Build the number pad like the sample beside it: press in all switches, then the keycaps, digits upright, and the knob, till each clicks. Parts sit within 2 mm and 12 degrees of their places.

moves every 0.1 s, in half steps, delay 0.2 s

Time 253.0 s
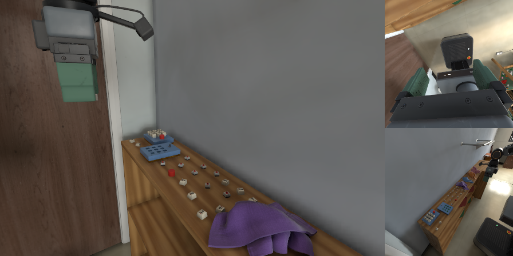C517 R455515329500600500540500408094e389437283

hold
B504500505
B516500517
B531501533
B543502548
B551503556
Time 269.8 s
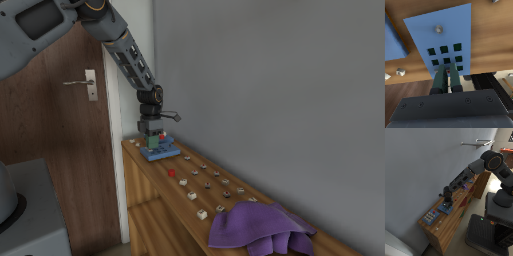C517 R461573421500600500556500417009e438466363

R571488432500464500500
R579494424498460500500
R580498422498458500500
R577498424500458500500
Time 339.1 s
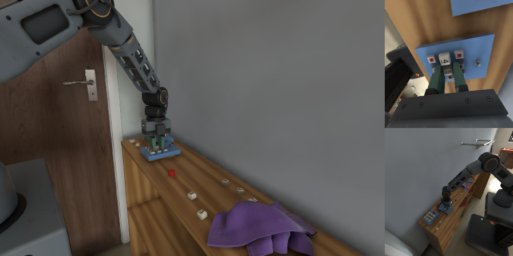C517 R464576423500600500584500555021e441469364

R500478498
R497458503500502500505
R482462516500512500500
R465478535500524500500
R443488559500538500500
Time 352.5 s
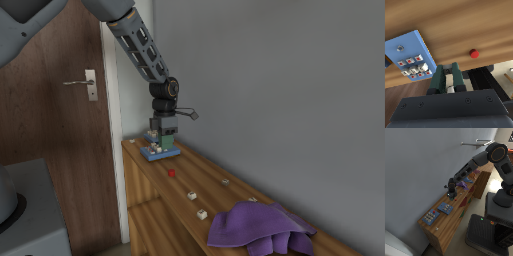C517 R473567406501600500547499412017e444458351

R463518526500492500500
R485510511
R497504503
hold
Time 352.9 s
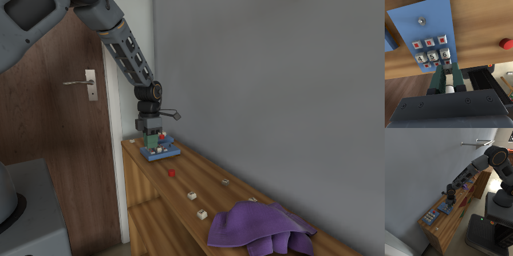C517 R460570415500600499555499417017e438461358

hold
R500508498
R500516498502500500500
R502516500
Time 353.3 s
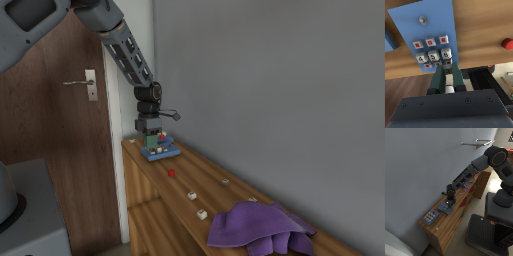C517 R460571415500600500555500416017e438461358

R502512500
R500508500
R500508500
R500512500
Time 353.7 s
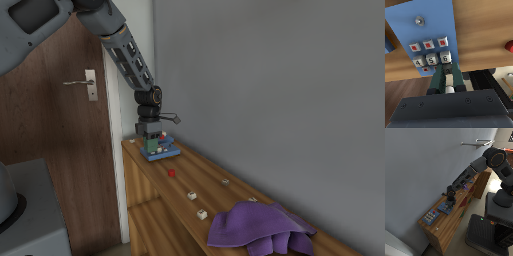C517 R460574415500600500555500416017e438463359

R500516500
R500520500
R500526500
hold
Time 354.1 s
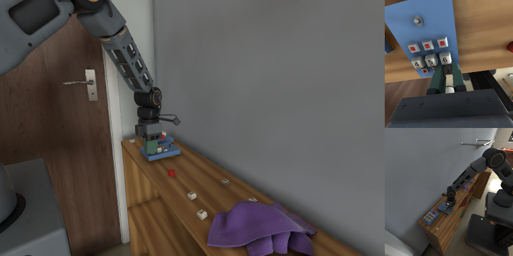C517 R460575414500600501555501416017e439463360

R500524500
hold
hold
R500512500
R500502500498500501510
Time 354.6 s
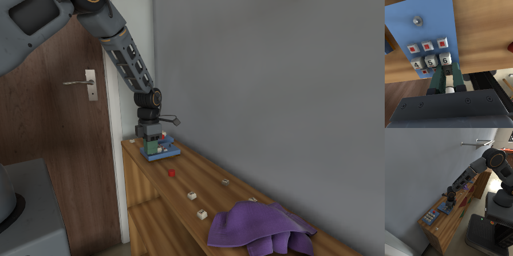C517 R460576415500600501555501416017e439464360

R500500500498500501504
hold
hold
R500498500
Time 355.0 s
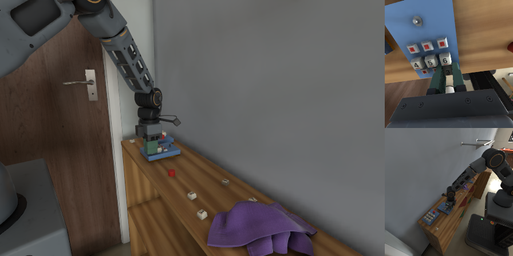C517 R460576414500600500555500416019e439464360

R500484500
R498470501500498500505
R491468514500496500500
R478474534500492500500
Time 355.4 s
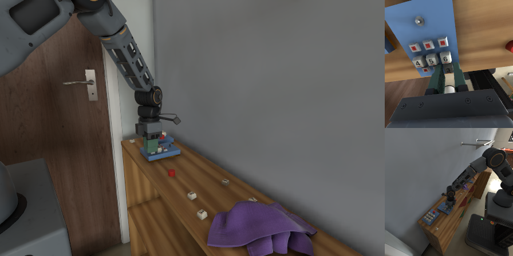C517 R460573415500600500555500416021e439463360

R461484561500486500500
R446492582500482500500
R440498591500480500500
R440500591500480500500
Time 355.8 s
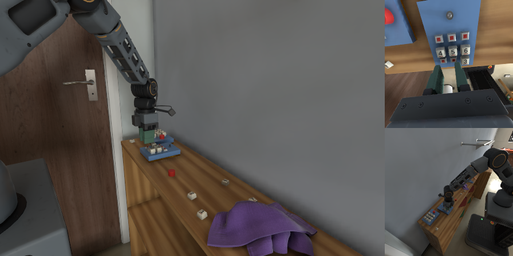C517 R454568425500600500562500421026e435463361

R442506589500480500500
R442510591502480500500
R442516591502480500500
R445520586502480500500
